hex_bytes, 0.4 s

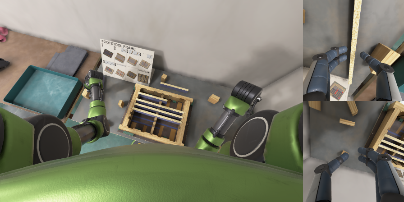R 421 665 215, 0 100 0, -99 0 -15, 22, tips 0 -20 145, 12 18 147, -12 19 147. L -411 908 418, 0 100 -1, -100 0 -4, 31, tips 0 24 146, 12 -23 147, -12 -23 146. Base. Head 0 69. Camera 1778, 0 93 36, 100 0 0

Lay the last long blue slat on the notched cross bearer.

800800800800800800D3F8008008008008008008008008007FB8059868017F5801DD180079680180084B80180084E801800800800800800
